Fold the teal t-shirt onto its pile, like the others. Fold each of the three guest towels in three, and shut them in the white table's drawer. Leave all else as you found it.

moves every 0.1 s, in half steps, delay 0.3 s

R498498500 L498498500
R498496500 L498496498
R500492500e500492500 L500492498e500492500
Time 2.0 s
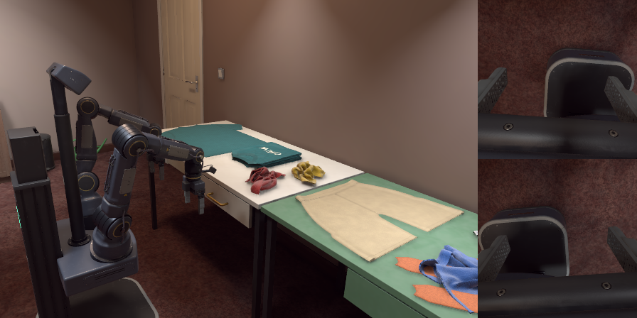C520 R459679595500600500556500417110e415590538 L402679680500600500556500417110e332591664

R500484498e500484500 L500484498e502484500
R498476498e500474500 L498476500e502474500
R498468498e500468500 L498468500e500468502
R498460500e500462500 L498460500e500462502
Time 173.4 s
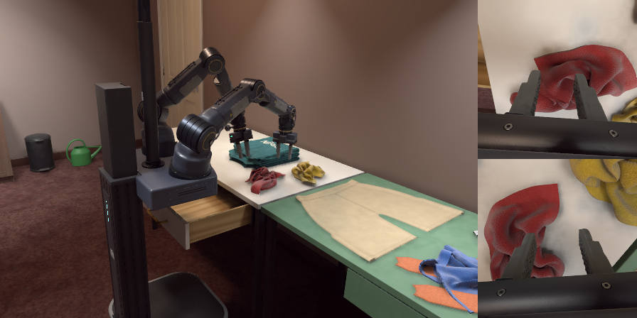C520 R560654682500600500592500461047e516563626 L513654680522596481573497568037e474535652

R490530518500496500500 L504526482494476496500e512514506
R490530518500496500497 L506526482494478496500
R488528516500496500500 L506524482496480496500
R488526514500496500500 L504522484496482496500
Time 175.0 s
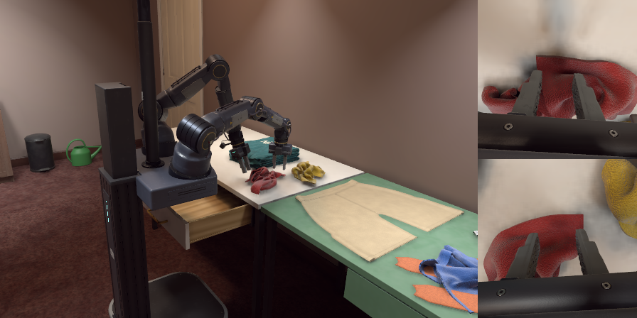C520 R557672690500600500595500468040e515581632 L516669672532593482548500588034e479543657

hold
hold
R498500498 L500500498
R498506498 L504506496
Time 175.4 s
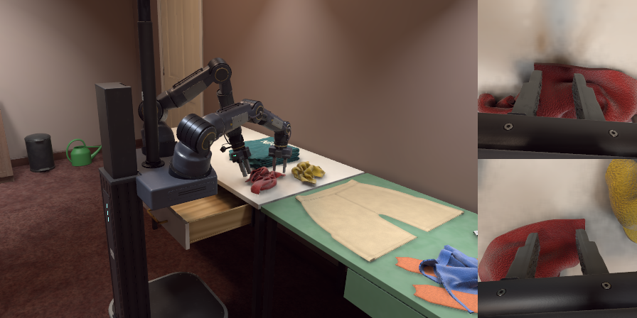C520 R557674690500600500595500468040e515583632 L516672672533593482548500588034e481545658

R498512498 L508512494
R500514498 L508516494
R500514498 L508518494
R498514498 L510518492500500498500
R496514498 L510514492
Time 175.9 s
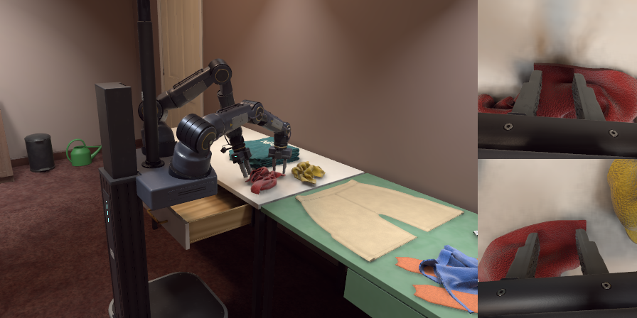C520 R557676690500600500595500468040e515584632 L517673671533593482548500588034e481546658

R498510498 L504510496
L502506498
hold
R498506496
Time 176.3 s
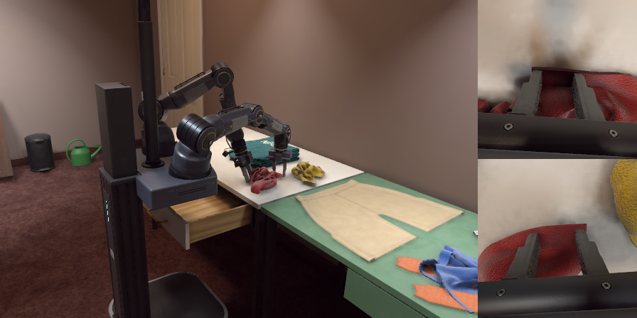C520 R557678690500600500595500468040e515588632 L520677670533593482548500587034e484550658

hold
hold
hold
R496504498500500500490 L500504500500500500492
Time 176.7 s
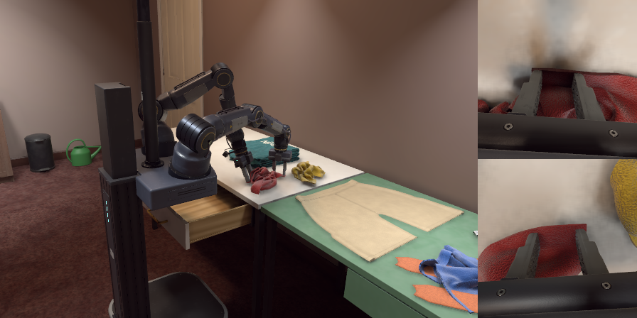C520 R557678690500600500595500468040e516588632 L520678670533593482548500588034e484550658

R496504498500500500490
R498506496500500500490 L498502500
hold
R496504496 L498504500
hold
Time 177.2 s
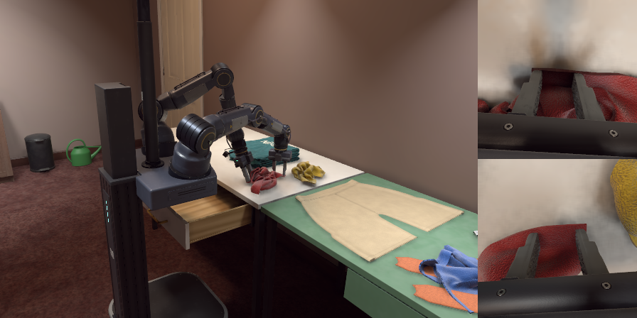C520 R557678690500600500595500468034e516587632 L520677670533592482549500587026e484550658

R496504496500500500493 L498504498500500500493
hold
R498506498
hold
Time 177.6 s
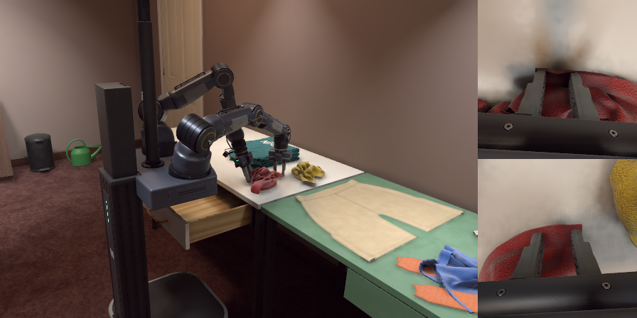C520 R557678690500600501595500468024e516587632 L520677670534592482549500587019e484550658

R498504496500500500490 L498504500500500502493
R498504496500500500490
R496504496500500500494 L498504500500500500495
hold
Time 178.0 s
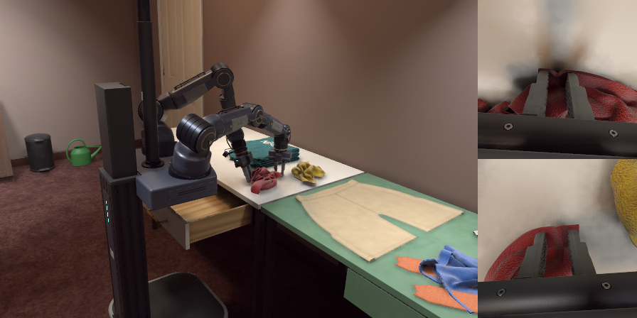C520 R557678690500600501595500468015e516587632 L520677670533592482549500587013e484550658

R496506498
hold
hold
hold
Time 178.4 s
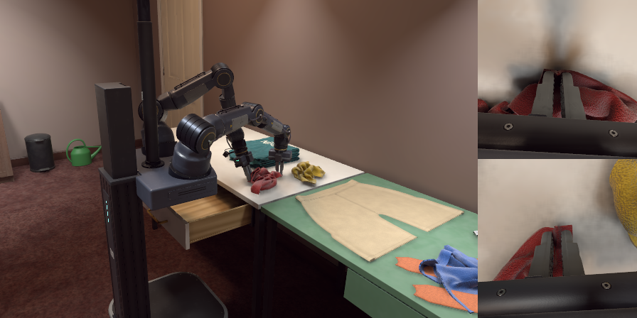C520 R557678690500600501595500468009e516586632 L520677670534592481549500587008e484550658

hold
R496504498
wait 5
R496506498
L498506498
L498504498
R496504498
hold
hold
hold
R496506498
hold
hold
R496504498
L498506498
hold
L496504498
hold
R496506498
hold
hold
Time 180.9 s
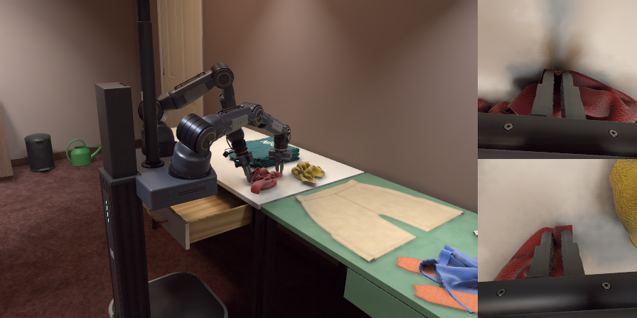C520 R557678690500600501595500468009e516587632 L520677670534592482549500587008e484550658

R496504498
L498506498
hold
L498504498
hold
R496506498
hold
hold
R496504498
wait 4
R496506498
hold
hold
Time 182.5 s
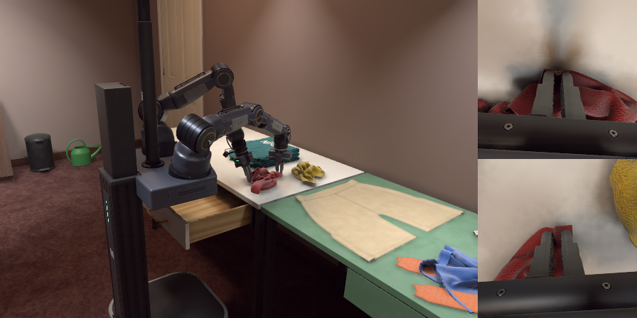C520 R557678690500600501595500468009e516587632 L520677670534592482549500587008e484550658

R496504498
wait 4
R496506498
hold
hold
R496504498
hold
hold
R496494498 L488494504502502504500
R496484498498496502500 L482484508504506508500
R494474500498492502495 L482476508506510510500
R494466502500488500500 L484470504506514510500
R494460504500482500500 L486466504506518510500
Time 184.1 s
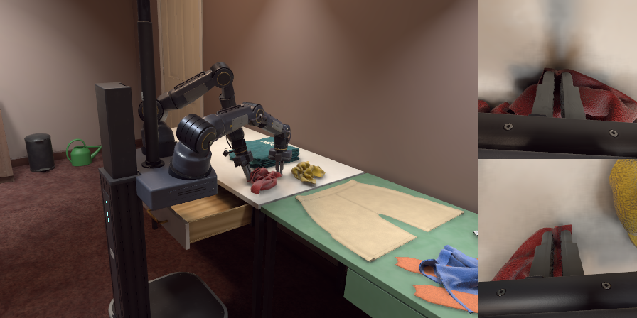C520 R557677690500600500595500469008e516586632 L518676671531594482550500586007e483549657

R494460504500480500500 L488464504508520512500
R494458504500478500500 L490460504510524512495
R494456502500478500500 L490458504510524512500
R496456502500482500500 L490458504510524510500
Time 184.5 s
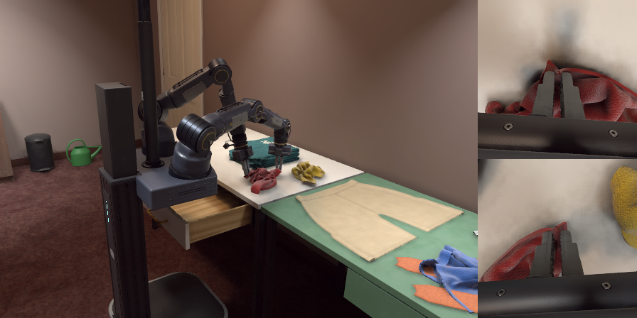C520 R556669692499600500598501481007e515581632 L516669673521597484561500579007e481544649

R498456498500486500500 L492458502508526508500
R498456494500486500500 L494456502508528506500
R500456492500488500500 L494456502508528504500
R502456490500490500500 L494458500506526504500e488486476
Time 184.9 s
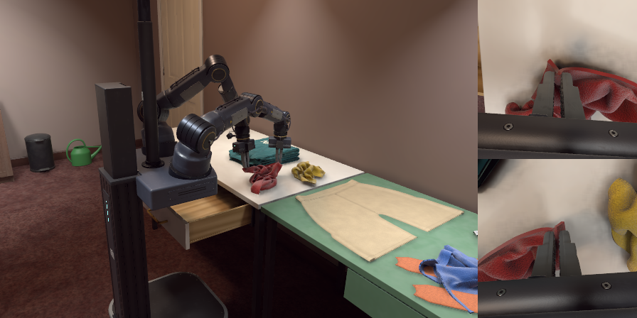C520 R556660692499600500600501494005e514574631 L514660673511599488575500566004e478540641

R502456488500490500500 L496458500506526504500
R502458486500490500500 L496458502506526504500
R504460484500490500500 L496460502506526504500
R504460482500490500500 L496460502506526504500
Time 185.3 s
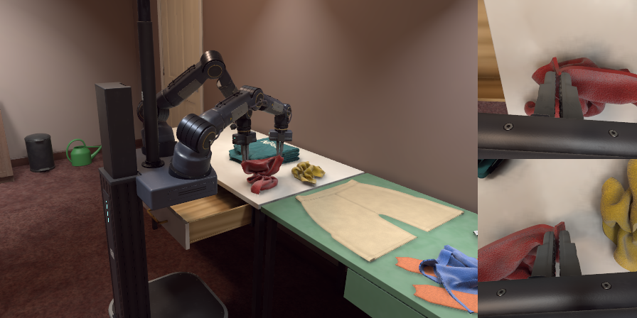C520 R556652691499600500600501502004e514569630 L513651674506599491586499551004e475537637

R504462480500490500500 L496462500506524504500
R504464480500492500500 L496466500506522504500
R506466480500492500500 L498468500506522502500
R506470482500492500500 L498470500506518502500
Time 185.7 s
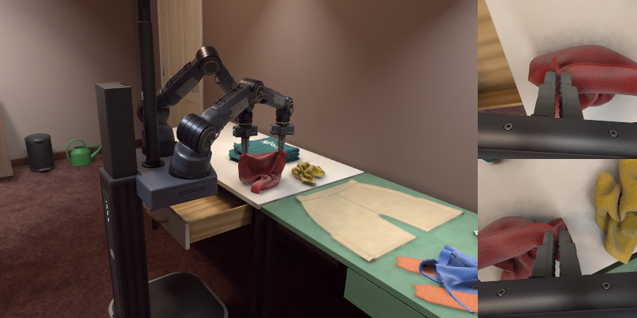C520 R557642687499600500599501510004e515559625 L512642675502600496595500532004e470532633

R506474482500494500500 L498474500504516502500
R502484488 L498484500502510502500
R500494494500498498500
hold
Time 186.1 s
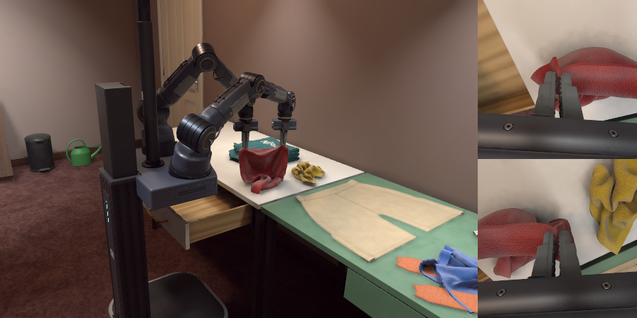C520 R559636683499600500599501515004e515553622 L512635675500600500598500518004e467529631

R498498500
hold
hold
hold
R498482490504506500500 L496482500504506500500
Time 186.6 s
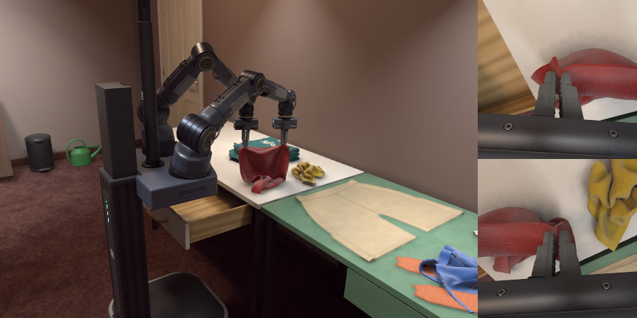C520 R559635682500600500599500516004e515552622 L512635675499600500599501517004e467529631

R498466482508510500500 L494466500508512500500
R498456478510512500500 L494458500508516498500
R498454478510514500500 L494456502510516500500
R498454478510516500500 L494454504510516500500
R498450476510518500500 L494450504512516500500e472486479
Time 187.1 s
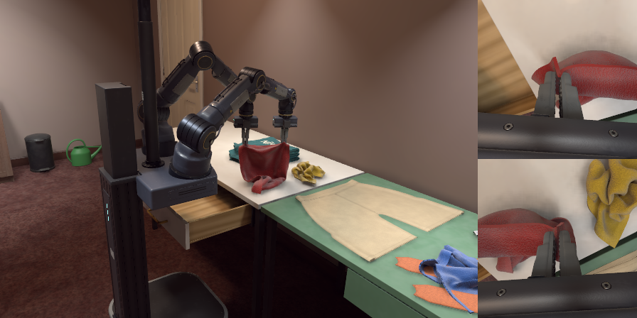C520 R559630680500600504599499511004e515545617 L512630675500600504599500511004e463526629

R496448474510518500500 L492450502512518500500e472488479
R494446472512518500500 L492448502512518500500e470486483
R494444472512520500500 L492446506512520500500e468482487
R492444474512520500500 L494446506512520500500e468484487
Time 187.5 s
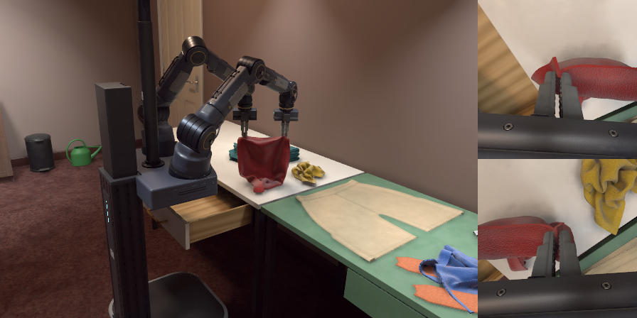C520 R559620675501599511600499498004e512535608 L511620676501599512600499499004e456522625

R490444474512520500500 L494444506512520498500
R488442472514520498500 L492442506514520498500
R486440472514522496500 L492442504516522498500
R483440470516524494500 L494442504516524496500
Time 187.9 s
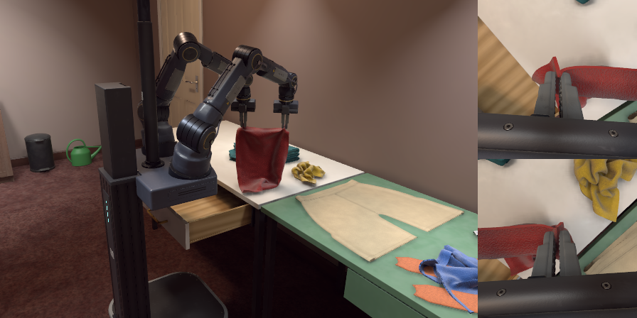C520 R557608670504598520599500484004e508525598 L510608677504598520599499484004e448518622

R483442468516524494500 L496442508516524492500
R481442468514524492500 L494442508516524492500
R479440468516524492500 L494440508516524492500
R477440468516524492500 L494442508516524492500
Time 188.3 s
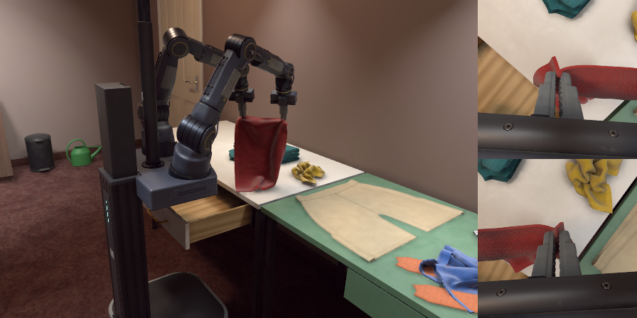C520 R554596663511595530595499467004e500515585 L508596678511595530594499467004e438514621

R477442468516524492500 L496442508518524492500
R475444470516524492500 L496442506518524492500
R475442470516524492500 L496442506516524492500
R474442472514522492500 L496442506516522492500e454492505
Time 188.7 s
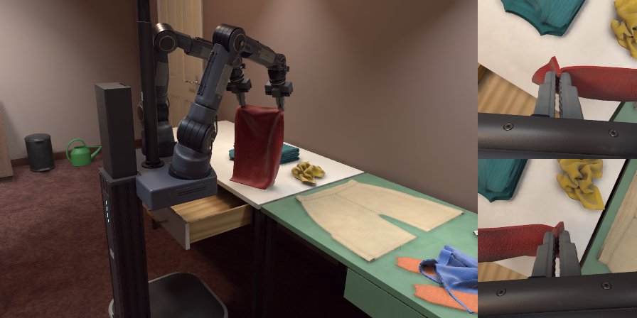C520 R550583656524589538587498451004e490509571 L508583680524590537587498450004e426511621

R476442478512522492500 L496444506514520490500e456494503
R476444480512520490500 L496444504514518490500e454494509
R476444482512518488500 L496444504514518488500e452494513
R478446482512518488500 L496446502512518488500
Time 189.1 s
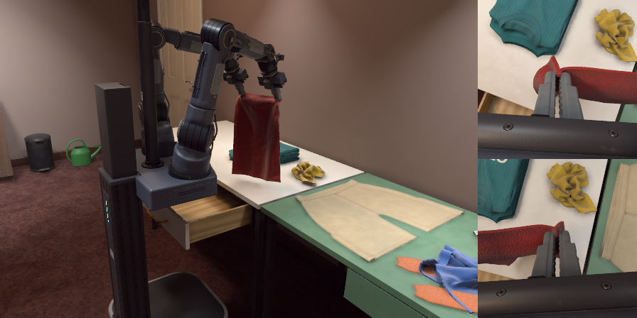C520 R546572651535583543578500438004e484507561 L507572682535584542578499437004e418509622

R478446482510516488500 L498448500510516488500
R478450484510516488500 L498450500510514488500
R480452484510516490500 L496450500510514490500
R482454484510514490500 L496454500510514490500
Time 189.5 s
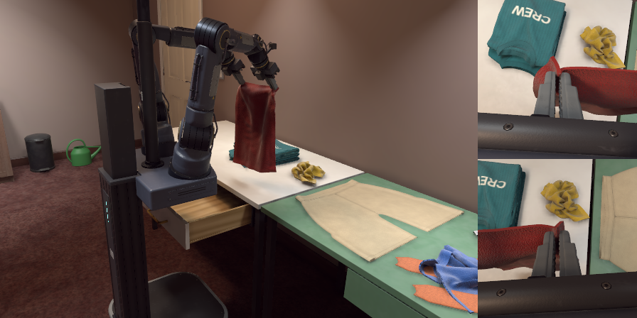C520 R540558647549575545568500426004e481508548 L507559683549575544567499426004e405507626

R482456486508512490500 L498456502510512490500
R484462488506512492500 L498462500508510492500
R490476492504508496500 L498478500504506496500
L498492500502502498500
